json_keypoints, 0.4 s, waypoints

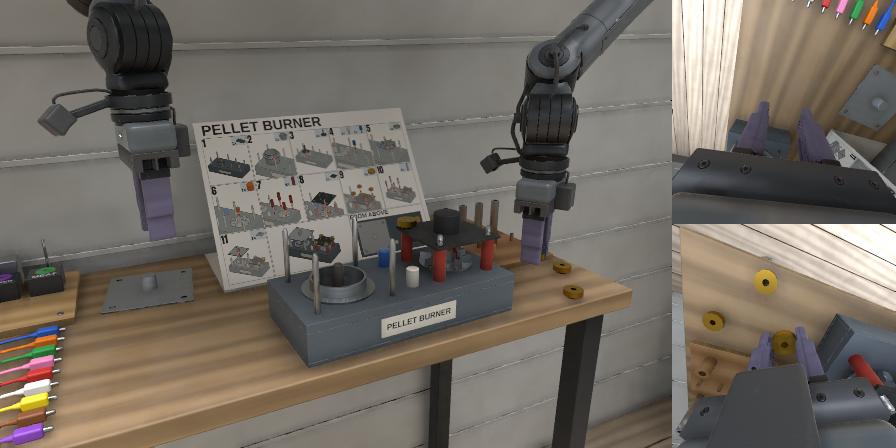R 213 -272 68, 0 0 -100, -51 86 0, 29. L 258 279 187, 0 0 -100, 99 12 0, 36. Base. Camera -367 312 373, 88 -37 -31, -40 -92 -3
{"right": {"points": [212.1, -271.7, 187.6, 225.0, -292.6, 67.7, 200.2, -250.4, 67.6]}, "left": {"points": [257.8, 279.1, 307.3, 285.6, 282.3, 187.3, 229.9, 275.5, 187.3]}, "base": [0.0, 0.0, 0.000]}

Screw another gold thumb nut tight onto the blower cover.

{"right": {"points": [212.2, -243.9, 228.4, 230.2, -251.8, 108.4, 193.8, -235.8, 108.5]}, "left": {"points": [257.9, 279.0, 307.3, 285.7, 282.2, 187.3, 230.1, 275.4, 187.3]}, "base": [-0.1, 0.0, 0.000]}
